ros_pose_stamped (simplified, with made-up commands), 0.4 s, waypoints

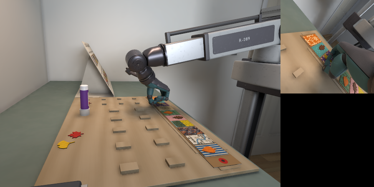R 503 -145 872, -8 -2 -100, -98 -19 8, 0, tips 19 41 101, 20 53 98, 6 35 83, -9 31 76, -18 31 68. Base. Camera 830 454 1100, -37 -89 -26, -93 36 5
pose: {position: {x: 0.5033, y: -0.1453, z: 0.8715}, orientation: {x: 0.772, y: -0.634, z: -0.025, w: 0.034}}
gripper: {position: 0.0000}
thumb: {thumb_x: 0.0186, thumb_y: 0.0409, thumb_z: 0.1007}
index: {index_x: 0.0204, index_y: 0.0528, index_z: 0.0978}
middle: {middle_x: 0.0064, middle_y: 0.0347, middle_z: 0.0833}
ring: {ring_x: -0.0087, ring_y: 0.0309, ring_z: 0.0764}
little: {little_x: -0.0175, little_y: 0.0311, little_z: 0.0677}
base: {forward: 0.0000, left: 0.0000, turn_left: 0.000}

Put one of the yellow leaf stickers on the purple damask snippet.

pose: {position: {x: 0.5078, y: -0.1449, z: 0.8715}, orientation: {x: 0.772, y: -0.634, z: -0.025, w: 0.034}}
gripper: {position: 0.0010}
thumb: {thumb_x: 0.0193, thumb_y: 0.0516, thumb_z: 0.0957}
index: {index_x: 0.0210, index_y: 0.0458, index_z: 0.0963}
middle: {middle_x: 0.0064, middle_y: 0.0326, middle_z: 0.0772}
ring: {ring_x: -0.0086, ring_y: 0.0293, ring_z: 0.0705}
little: {little_x: -0.0155, little_y: 0.0296, little_z: 0.0610}
base: {forward: 0.0000, left: -0.0001, turn_left: 0.000}
